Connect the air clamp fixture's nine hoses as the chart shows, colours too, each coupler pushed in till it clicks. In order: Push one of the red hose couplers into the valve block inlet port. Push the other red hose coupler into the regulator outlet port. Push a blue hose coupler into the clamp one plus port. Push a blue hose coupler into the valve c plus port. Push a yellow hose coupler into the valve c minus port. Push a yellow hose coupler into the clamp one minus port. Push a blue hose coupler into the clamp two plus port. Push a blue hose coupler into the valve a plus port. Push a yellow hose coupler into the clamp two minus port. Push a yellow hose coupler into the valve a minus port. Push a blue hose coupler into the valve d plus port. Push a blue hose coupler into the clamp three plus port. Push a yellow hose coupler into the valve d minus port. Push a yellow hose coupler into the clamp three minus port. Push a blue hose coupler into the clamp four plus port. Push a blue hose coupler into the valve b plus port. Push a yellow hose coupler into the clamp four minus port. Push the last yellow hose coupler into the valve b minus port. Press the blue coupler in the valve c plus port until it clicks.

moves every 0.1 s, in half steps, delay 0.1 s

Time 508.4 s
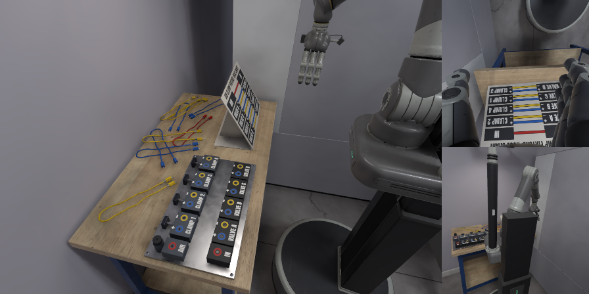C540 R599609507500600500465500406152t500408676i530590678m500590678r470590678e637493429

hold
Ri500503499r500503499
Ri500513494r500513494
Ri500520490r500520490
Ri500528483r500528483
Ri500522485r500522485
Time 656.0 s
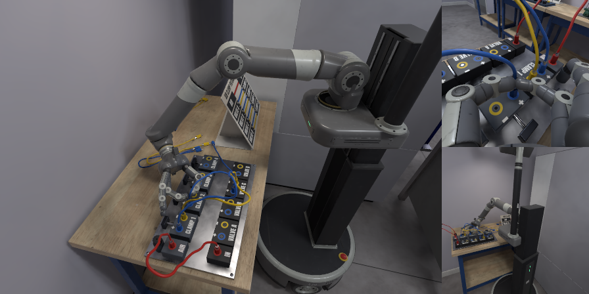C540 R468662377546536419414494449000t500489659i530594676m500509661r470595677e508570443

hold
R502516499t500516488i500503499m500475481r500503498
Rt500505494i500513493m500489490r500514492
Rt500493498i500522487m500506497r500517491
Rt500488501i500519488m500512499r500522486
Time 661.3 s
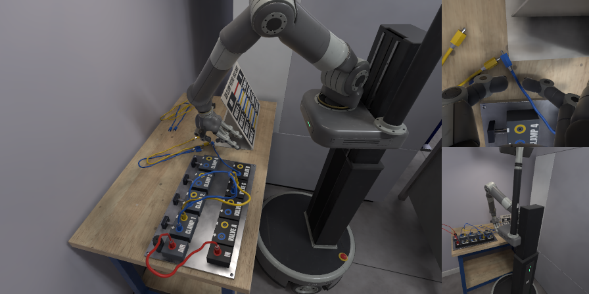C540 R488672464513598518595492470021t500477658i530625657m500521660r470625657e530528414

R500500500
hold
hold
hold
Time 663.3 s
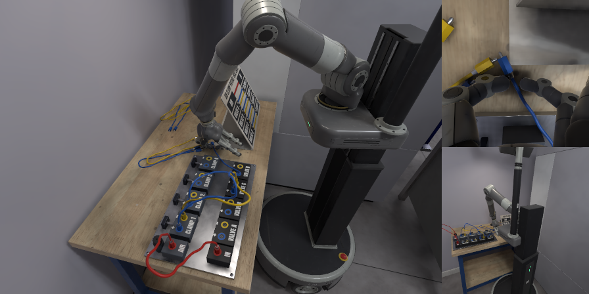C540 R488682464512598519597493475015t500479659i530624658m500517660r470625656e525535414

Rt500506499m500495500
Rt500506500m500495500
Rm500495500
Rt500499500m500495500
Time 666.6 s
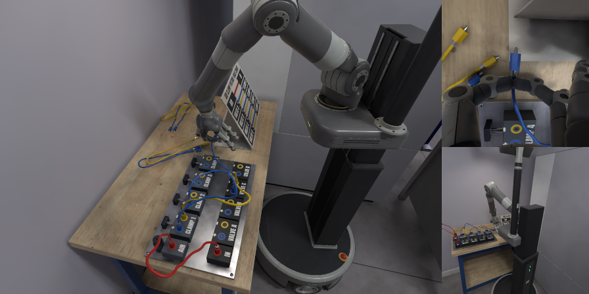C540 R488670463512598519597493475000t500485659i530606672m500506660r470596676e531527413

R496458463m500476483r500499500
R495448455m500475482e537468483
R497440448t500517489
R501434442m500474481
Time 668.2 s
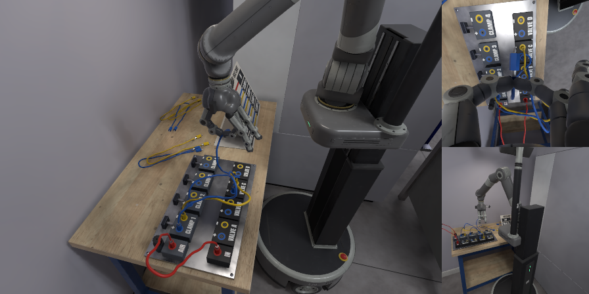C540 R501614399504600496591494459000t500485659i530606672m500506661r470595676e580495413

R533468393473522514500
R536470395473522514500
R536478397474522515500
R541488397474524517500
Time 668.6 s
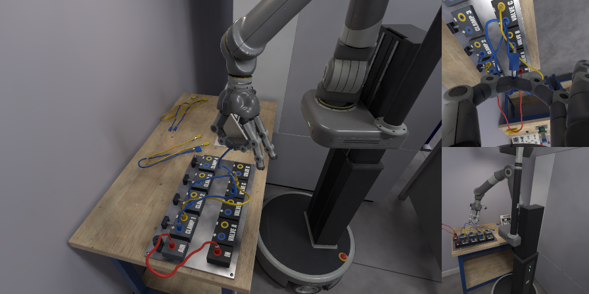C540 R508608375492597477583494444000t500485659i530606672m500506661r470595676e590490423

R547506403475524519500
R552522412477522520500
R542526439482518517500
R528520465487512513500
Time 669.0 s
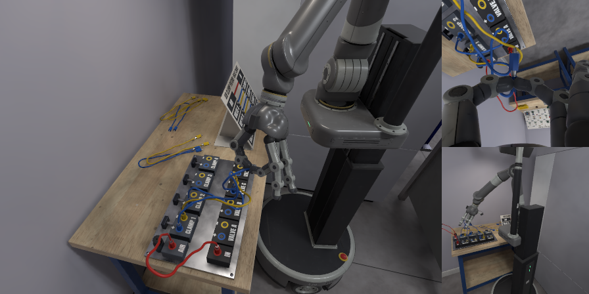C540 R517609356475591466574495433000t500485659i530606672m500506661r470595676e596488430

R520516478489508510500i500502499
R519516481491508510500
R518518479493508509500
R519518476491508510500
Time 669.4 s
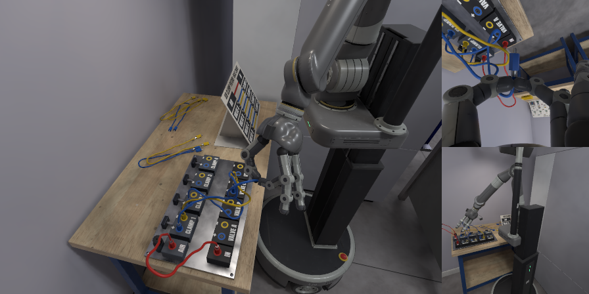C540 R522613350465585461568495427000t500485659i530607671m500506661r470595676e598488429

R520516478490508508500
R516512484492506507500
R508512491495508510500
R506512494495510510500e515504476
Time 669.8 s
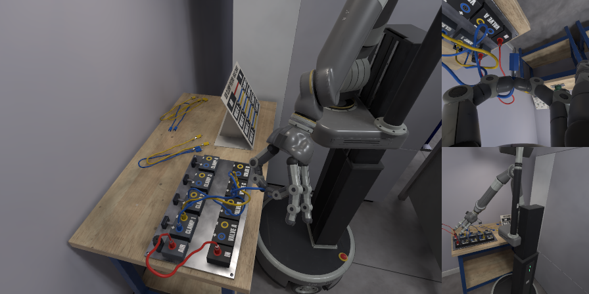C540 R525617345457580458563494423000t500485659i530608671m500506661r470595676e601489423

R511512490495510510500e505504484
R510514492495510510500e504506480
R509514490494508508500e506506475
R512512485494508508500e507506472
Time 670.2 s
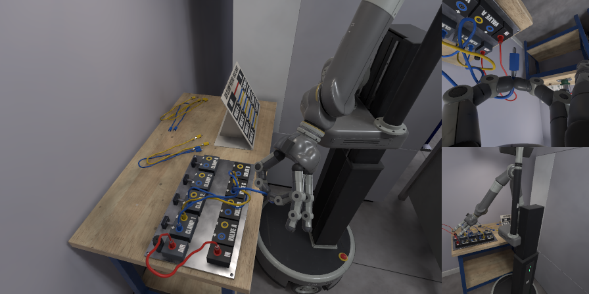C540 R527619343449575458559495419000t500485659i530608671m500506661r470595676e604490418

R515526482491514516500e521520444
R518532483489516518500e529528431
R513518489493508511500e519518457
hold
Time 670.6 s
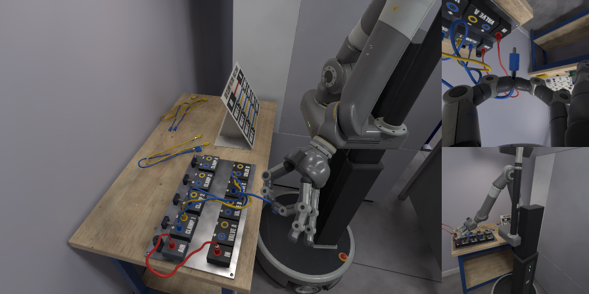C540 R530625339437566459551495414000t500485659i530608671m500506661r470595676e608494407

hold
hold
R501502497
hold
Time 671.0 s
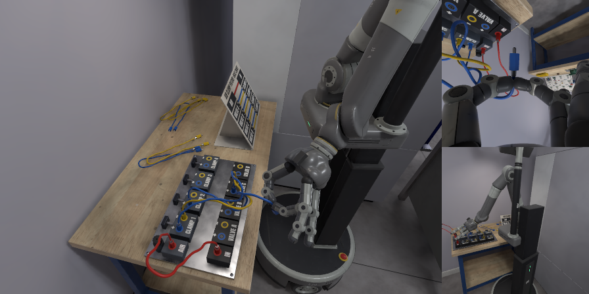C540 R530625339437566459551495414000t500485659i530608671m500506661r470595676e609495405

hold
hold
hold
hold
Re487498506
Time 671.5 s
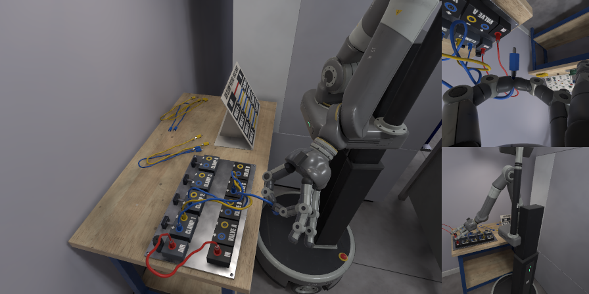C540 R530625339437566459551495414000t500485659i530608671m500506661r470595676e609495405

Re480496509
Re480496509
Re480496509
Re481496507
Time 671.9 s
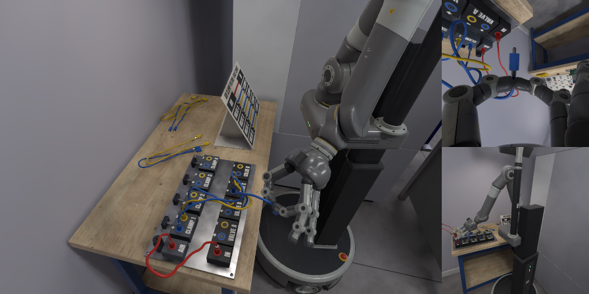C540 R530625339437566459551495414000t500485659i530608671m500506661r470595676e605494406

Re481496507
Re482498508
Re484498508
R500500500501500502500e485500501
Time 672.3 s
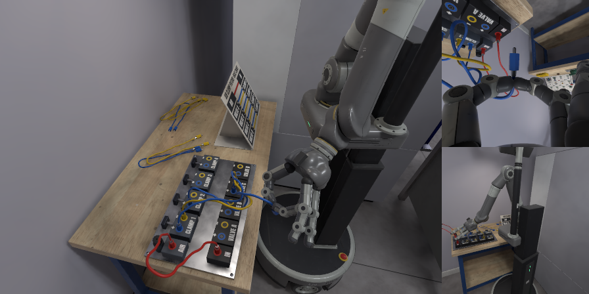C540 R530625339437566459551495414000t500485659i530608671m500506661r470595676e601493408

R502512499495506510500e496512470
R503526497489514518500e508530432
R506538492488522525500e512552399
R505546490486528528500e511572380
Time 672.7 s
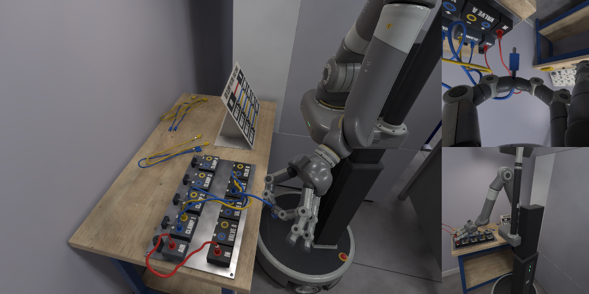C540 R530628339428557461545495411000t500485659i530608671m500506661r470595676e600496401

R505552490488536527500e521586376
R505554490491542524500
R498550494496542518500
R485542499500538513500
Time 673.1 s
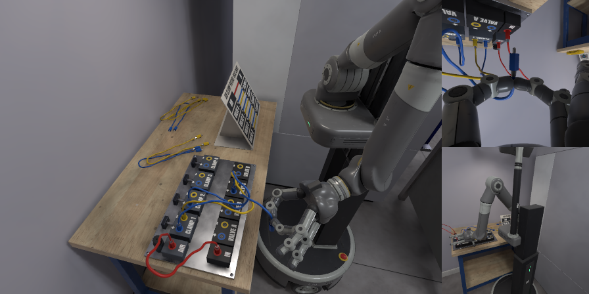C540 R530639337410540481519494402000t500485659i530608671m500506661r470595676e604514376

R460532507502528506500
R439522513501516502500
R424516520
R419514524
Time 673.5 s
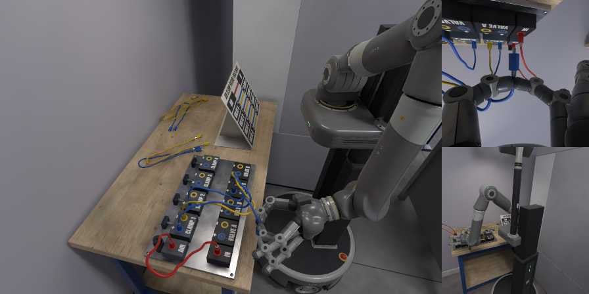C540 R520646339406535498500495400000t500485659i530608671m500506661r470595676e602526365

R419512522
R421514521
R433518519e475524488
R446524514e484528484
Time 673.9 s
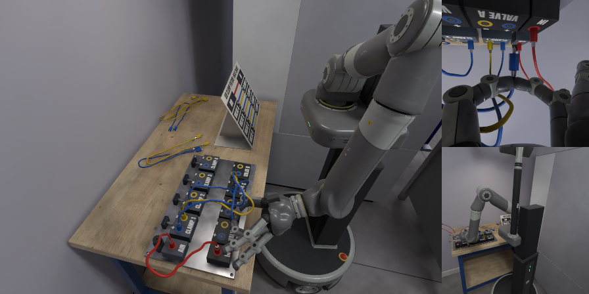C540 R502649344407536498500495400000t500485659i530608671m500506661r470595676e592530364

R465528510
R479528507
R491522503
R496514501
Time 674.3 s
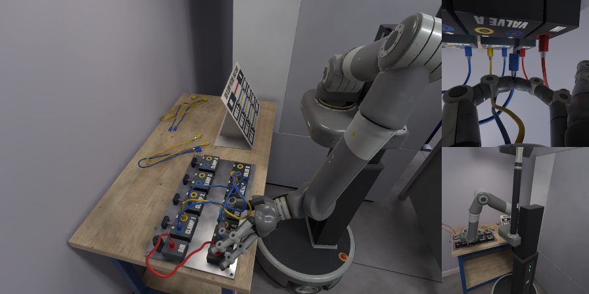C540 R495655346407536498500495400000t500485659i530608671m500506661r470595676e589536360

R500506500
hold
hold
hold
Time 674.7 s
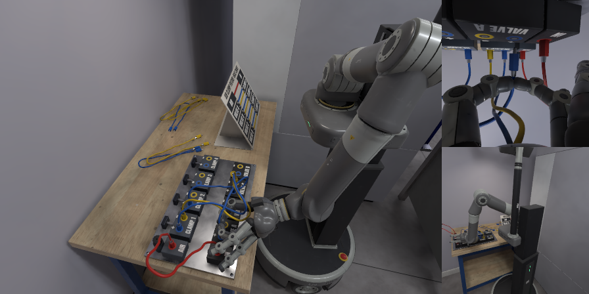C540 R495656346407536497501495400000t500485659i530608671m500506661r470595676e588538359

R501508502
R503514503
R503512503
R501508502
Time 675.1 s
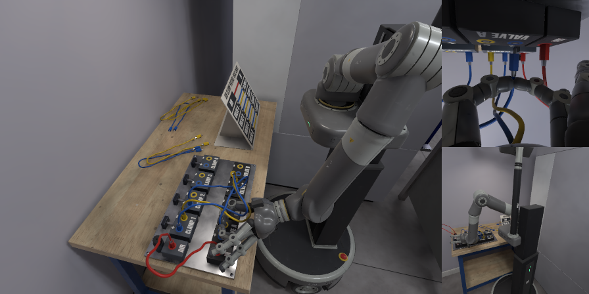C540 R495658346407536497501495400000t500485659i530608671m500506661r470595676e588539359

R500508500
R500508500
R500506500
R500506500
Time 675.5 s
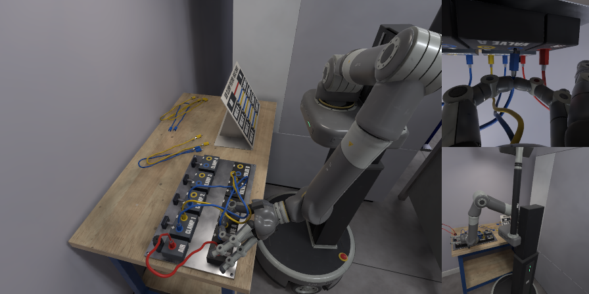C540 R495660346407536498501495400000t500485659i530608671m500506661r470595676e588541358

R502506499
R504506499
R503508497
R503510497
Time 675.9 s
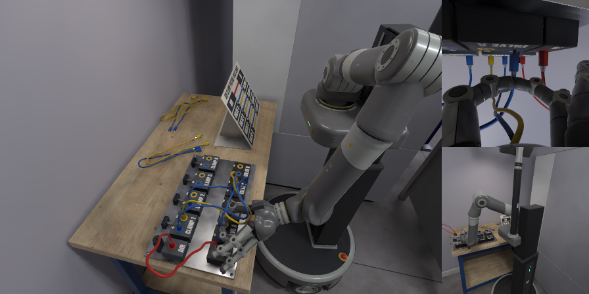C540 R496661346407535498501494400000t500485659i530608671m500506661r470595676e588542358

R504514499
R502516499
R502518499t500519488
R503522501
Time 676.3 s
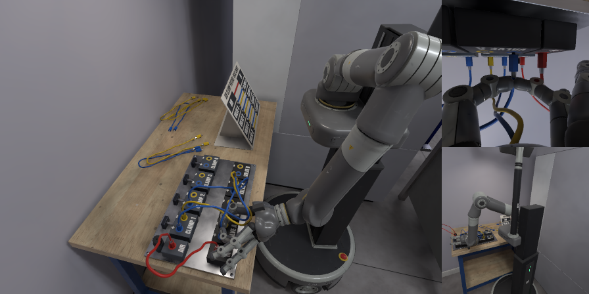C540 R496661345406535498500494400000t500486659i530608671m500506661r470595676e588543357

hold
hold
hold
Rt500516489i500502499m500475482r500503499
Rt500506495i500507494m500490491r500513494
